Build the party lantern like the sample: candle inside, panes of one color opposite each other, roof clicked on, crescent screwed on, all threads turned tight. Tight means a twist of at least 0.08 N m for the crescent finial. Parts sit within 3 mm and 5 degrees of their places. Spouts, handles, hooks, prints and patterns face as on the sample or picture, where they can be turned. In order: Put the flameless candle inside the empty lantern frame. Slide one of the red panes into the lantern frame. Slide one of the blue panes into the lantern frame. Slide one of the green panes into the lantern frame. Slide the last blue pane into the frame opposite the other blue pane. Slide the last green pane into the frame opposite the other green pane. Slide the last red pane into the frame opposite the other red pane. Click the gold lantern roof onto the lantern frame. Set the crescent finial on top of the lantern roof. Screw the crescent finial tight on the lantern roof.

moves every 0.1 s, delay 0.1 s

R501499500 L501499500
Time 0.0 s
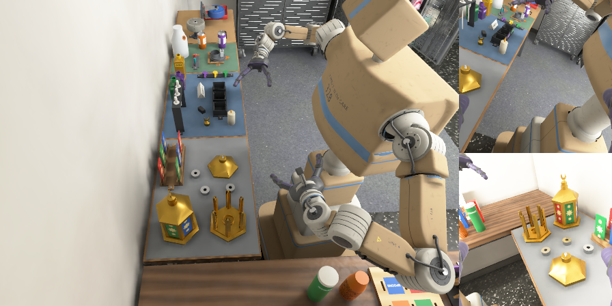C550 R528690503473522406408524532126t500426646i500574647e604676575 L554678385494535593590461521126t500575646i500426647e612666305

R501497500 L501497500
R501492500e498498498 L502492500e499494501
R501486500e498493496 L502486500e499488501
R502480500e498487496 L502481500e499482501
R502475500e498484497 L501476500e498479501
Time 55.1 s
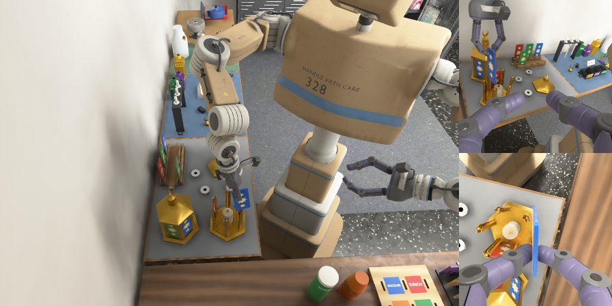C550 R510694372516599501528497404000t500492646i500506645e494608426 L589656365422536552544470585020t500518646i500482646e690652353

R496515507500485501500 L536494503506504496500
R497514507500488501500 L524499503506503497500e508487499
R499509507500492501500 L513500503504502498500e501490496
R500504506500496501500 L506500503502501499500
hold
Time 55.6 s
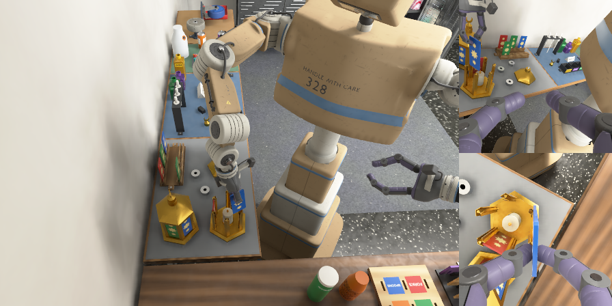C550 R508699373514599504546497411000t500492646i500506645e496610424 L600655365427536558545462580020t500518646i500482646e698646356

R501501506
hold
hold
R500502505500501501500
R499504504499501503500t500518491
R498506504498500505500
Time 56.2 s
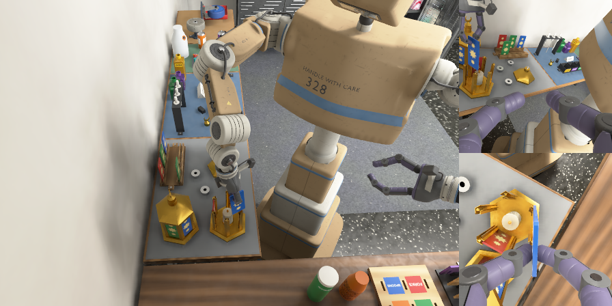C550 R507700372512599504546498411000t500492646i500506645e497610424 L600655365427535559546461580020t500518646i500482646e699646356

R497508504498500505500
R498508505499501504500
R499507505499501503500
R499505505
R500502505
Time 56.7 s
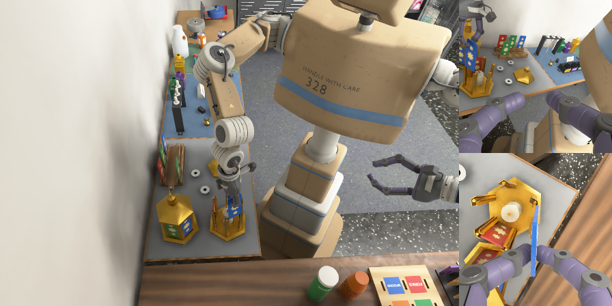C550 R506704372505600501546498411000t500491646i500506644e496612424 L600655365427535559546461580020t500518646i500482646e699646355

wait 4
R500499505
hold
R500500505
hold
hold
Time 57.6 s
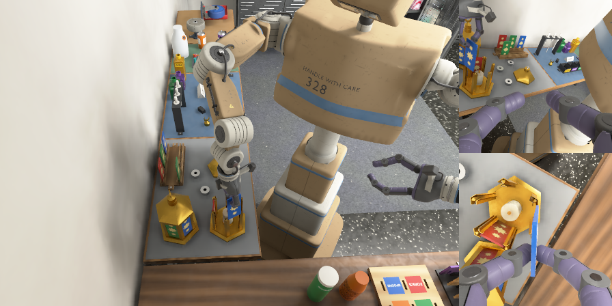C550 R506704372505600500546498411000t500491646i500506644e496612424 L600655365427535559546461580020t500518646i500482646e699646355

R501501506501500500500
R501501506503500501500
R502502506505500502500
R502502505504500502500
R502502505
R500503507
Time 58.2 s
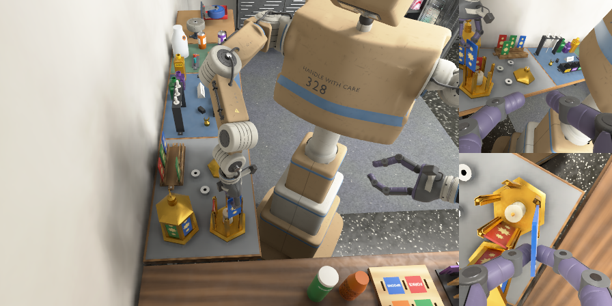C550 R506704371503600506546504411000t500491646i500506644e501612421 L600655365427535559546461580020t500518646i500482646e699646355

R500504508
R501505507i500471480
R501505506
R501505506
R501505507
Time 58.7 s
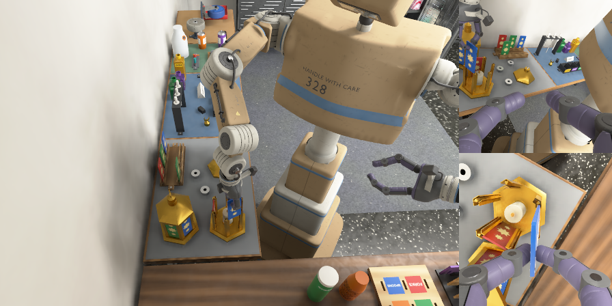C550 R506706371503600506546504411000t500491646i500505644e502614421 L600655365427535559546461580020t500518646i500482646e698646355

R501505507
R500505507
hold
R501501506
R501500506500500500500
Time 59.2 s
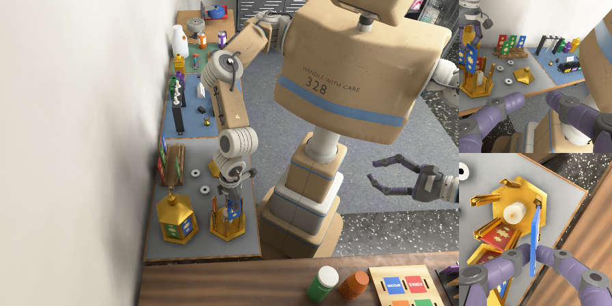C550 R506708372503600506546504411000t500491646i500505644e502615421 L600655365427535559546461580020t500518646i500482646e698646355

hold
R501501507
R501507507501500501500
R502516506
R502527506e521524489
R500536508e522531490
